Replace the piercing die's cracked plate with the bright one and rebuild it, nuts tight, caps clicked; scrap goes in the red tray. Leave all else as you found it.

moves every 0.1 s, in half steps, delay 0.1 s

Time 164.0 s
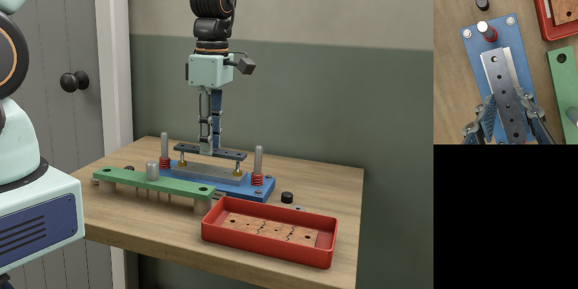C518 R498566441500600500463500407032e459436391

R500508500
R500514500500498500500
R500518500
R500512500
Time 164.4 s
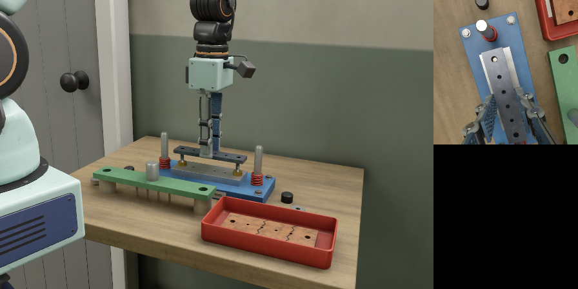C518 R498569441500600500464500407032e460437393

hold
hold
R500508500
R500518500
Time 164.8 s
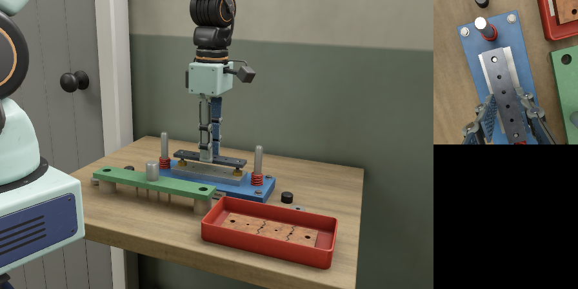C518 R498570441500600500464500407032e460437394

R500518500
R500510500
R500504500
hold
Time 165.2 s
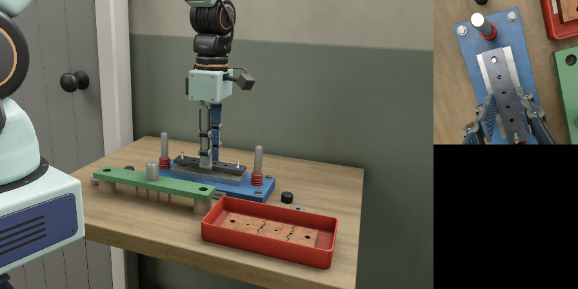C518 R498573441500600500464500407032e462438395

hold
R500502500500500500514
hold
R500502500
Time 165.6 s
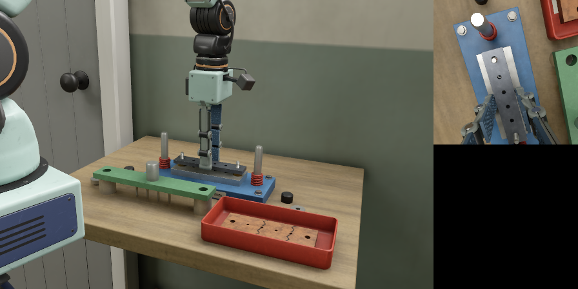C518 R498574441500600500464500407044e462438395

hold
R500492500
R500480500
R497464503500500500496
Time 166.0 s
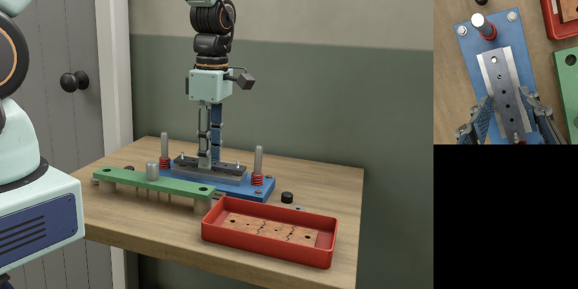C518 R498572441500600500464500407046e461438394

R492448509
R480436518
R465428529
R450430536
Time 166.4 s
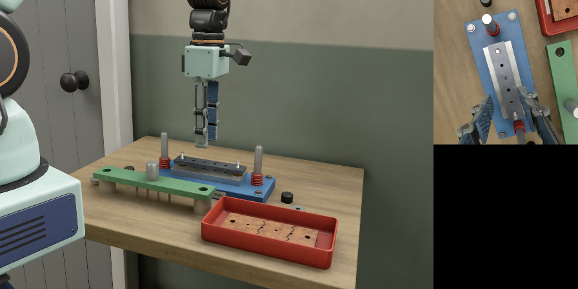C518 R494558445500600500464500407042e454433389

R439434539
R427446536500502500500
R417460529
R410476519
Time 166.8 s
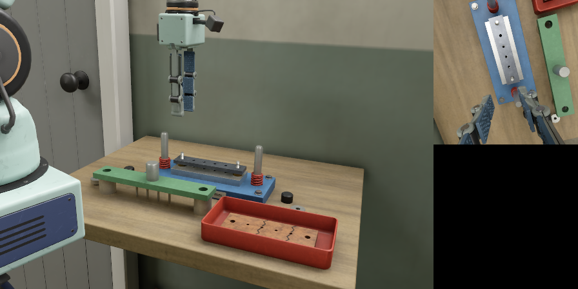C518 R478546453500600500464500407042e445430385

R406494507
R407514497
R411532483
R423546473
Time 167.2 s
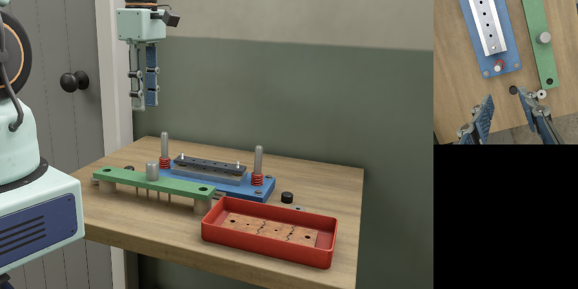C518 R458548452501600500464500407042e439428382

R431556466
R439566464
R447572462
R458574465
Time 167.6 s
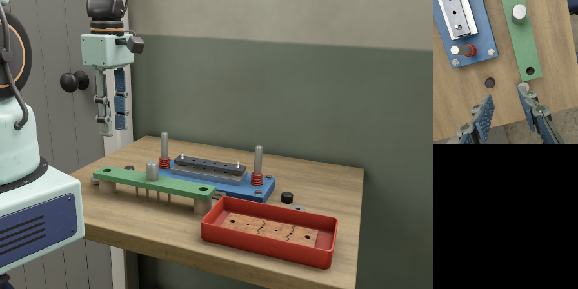C518 R444563444501600500463500407042e437428385

R470570471
R481562479
R490548488e512516534
R496528495
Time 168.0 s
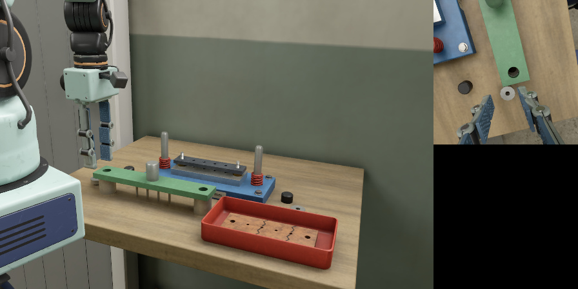C518 R439576440501600500463500407042e438432393

R499512498501500502500
hold
hold
R500514500
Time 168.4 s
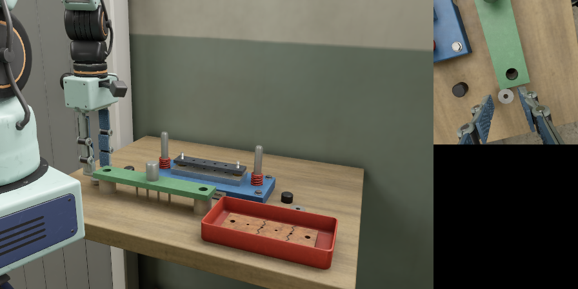C518 R439578439500600500463500407042e439432394

R499530502
R499532502
R500522500
R499514498
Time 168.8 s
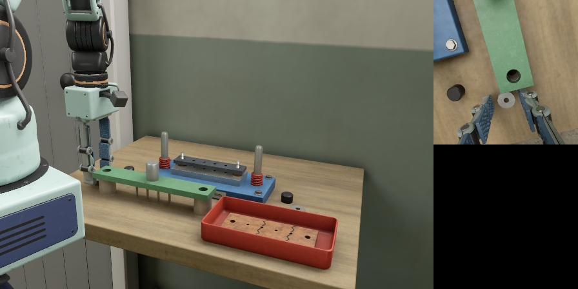C518 R439584439500600500463500407042e439435400

R500508500
hold
hold
R500500500500498500460
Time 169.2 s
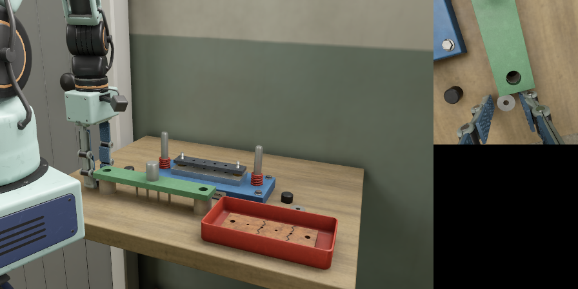C518 R439585439500600500463500407042e439436401

R500500500500498500460
R500500500500500500461
hold
hold
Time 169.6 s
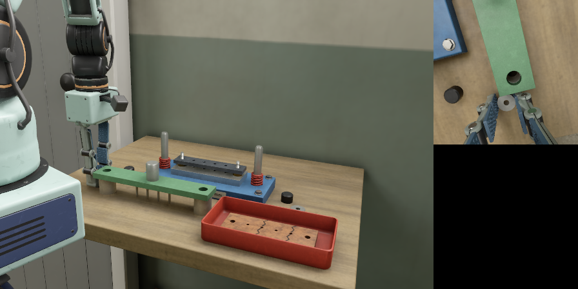C518 R439585439500600500464500407027e439436401

hold
hold
hold
R500486500
R500468500
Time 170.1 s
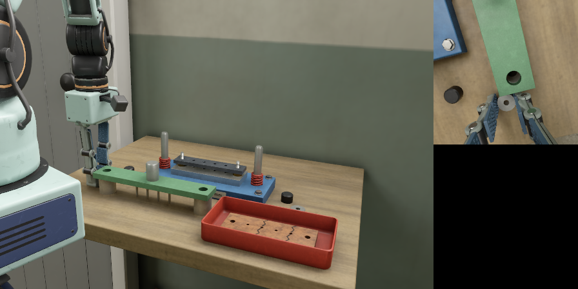C518 R439585439500600500464500407026e439435400

R503448503
R507432510
R513418523
R520410532
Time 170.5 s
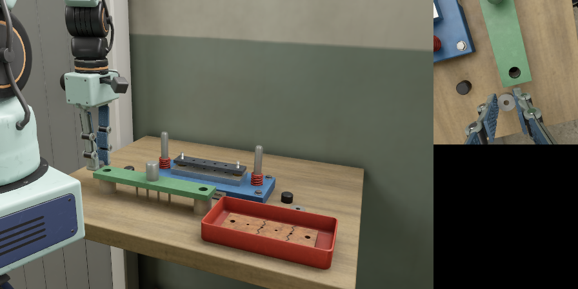C518 R440572441500600500464500407026e438430388

R529408539
R536412543
R547420546
R559426545
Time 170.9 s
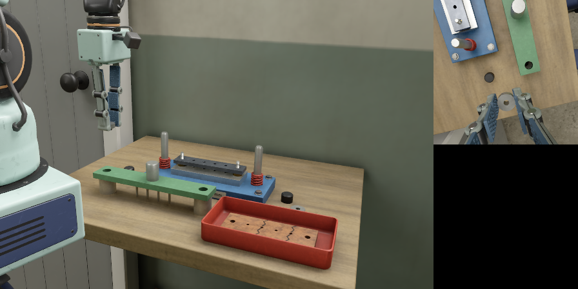C518 R447552450499600500464500407026e437428381

R577442535499502498500
R590464523
R595498503
R593530482
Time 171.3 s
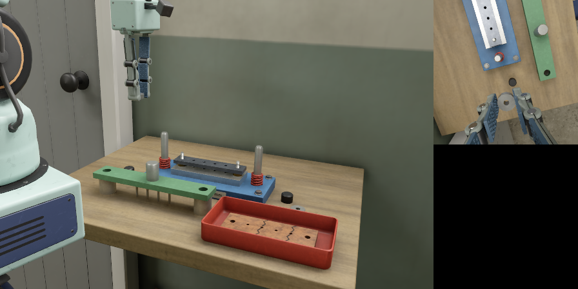C518 R464541457500600500464500407026e442429384

R581556469
R564572464
R546576465
R531572472
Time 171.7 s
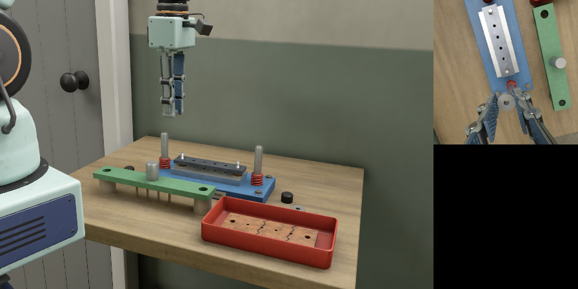C518 R481554450500600500463500407026e449432388

R516558483
R508544491
R501524498
R500506500
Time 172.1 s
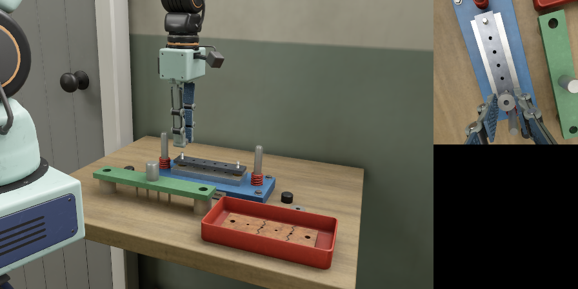C518 R484566446500600500463500407026e453434392

hold
hold
R500504500500498500500
R501508502
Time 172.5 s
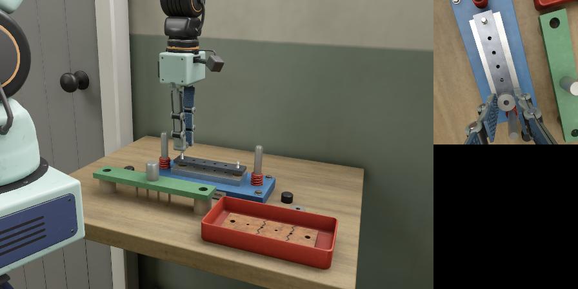C518 R484566447500600500464500407026e453434392

R501514502
R500518500
R500516500
R500510500
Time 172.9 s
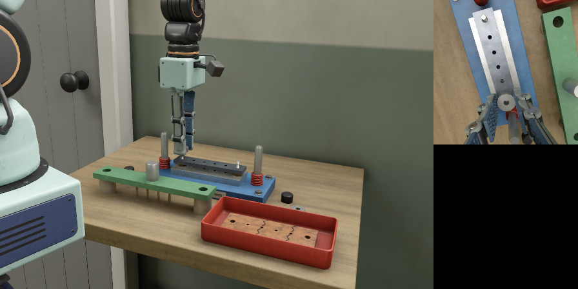C518 R484569447500600500464500407026e454436394

hold
hold
R499502498500538500500
R499502498500578500500
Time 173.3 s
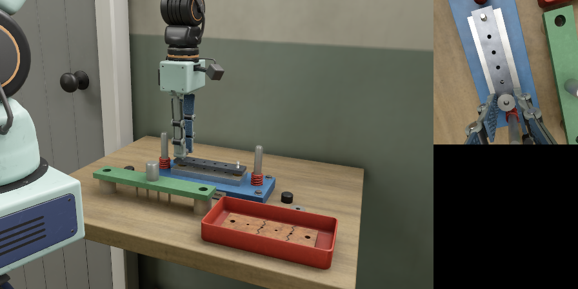C518 R484570447500600500461500408026e453436395

R499502498500592500500
R498502499500592500500
R498502499502590499500
R498502501502584499500e488500508
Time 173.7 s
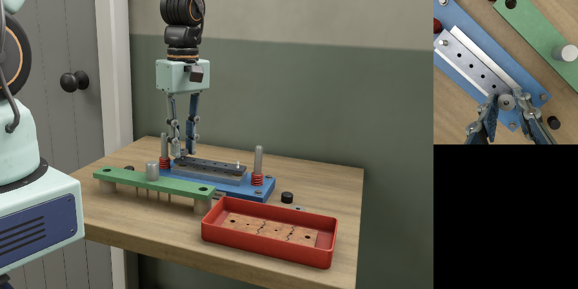C518 R484570446500600500411500453026e449436397

R500502500500554500500
R500502500500512500513
R502502501500456500500
R502500501498412501500
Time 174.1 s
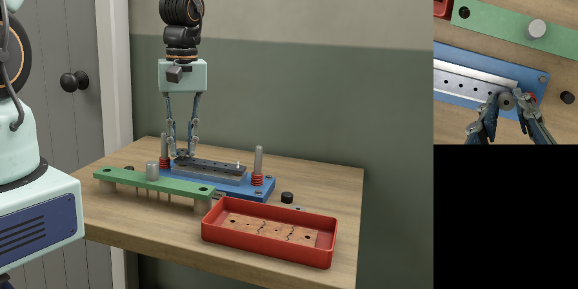C518 R483570446500600501403500478032e449436397

R502500501498394501500
R502500501500390500500
R502500501500390500500
R501500502500392500500
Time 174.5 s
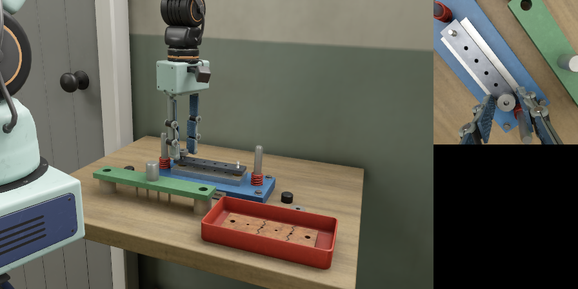C518 R484570447500600500448500414039e454436395

R501500504500392500500
R501500504500392500500
R499500502500390500500
R499500502500398500462e527504486
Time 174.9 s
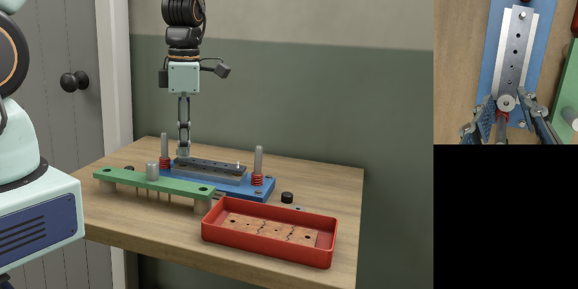C518 R484570447500600500528500404039e459436392

R499500502500436500500
R500498500500484500500
R501498498500544500500
R501498498500590500500
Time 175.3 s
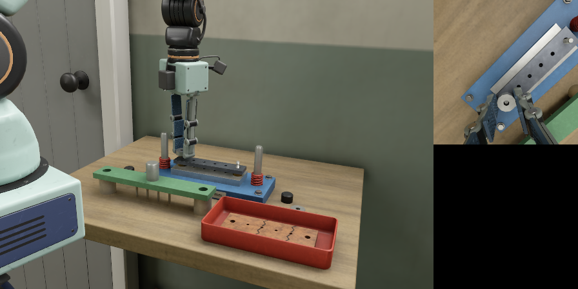C518 R484570448500600500557500418027e460436392

R501498496500606500500
R501498496500608500500
R499498496500610500500
R499498496500610500500
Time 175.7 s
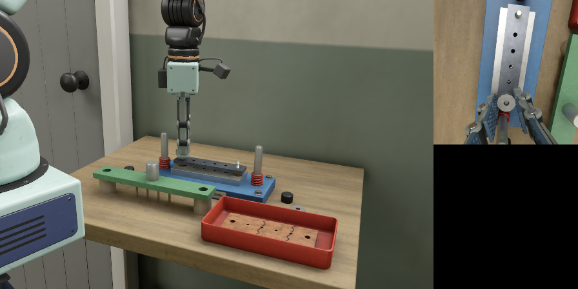C518 R484570447500600500481500402027e455436395

R499498496500608500500
R498498499502608499500
R498498499502610499500e481498506
R498498499500600500500
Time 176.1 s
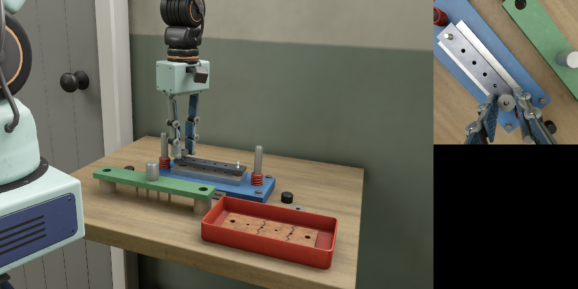C518 R484571446500600500415500448027e450436397

R500496500500564500500
R500496500502516499512
R502496501500458500500
R502496501500412500500
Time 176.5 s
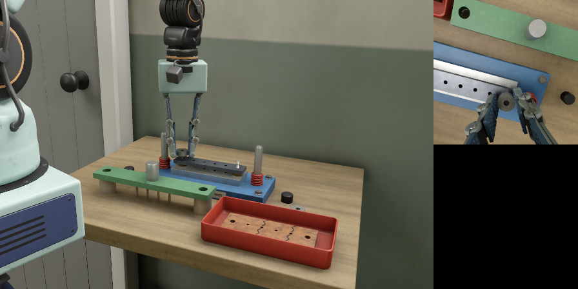C518 R483571446500600500402500478029e449436397

R502500501500392500500
R502502499500390500500
R501500502500392500500
R501500502500392500500
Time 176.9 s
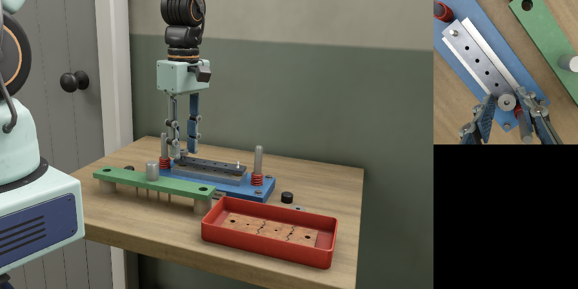C518 R484570447500600500448500415039e454436395

R501500504498390501500
R501500504498390501500
R499500502500392500500
R498500501500398500462e526504484
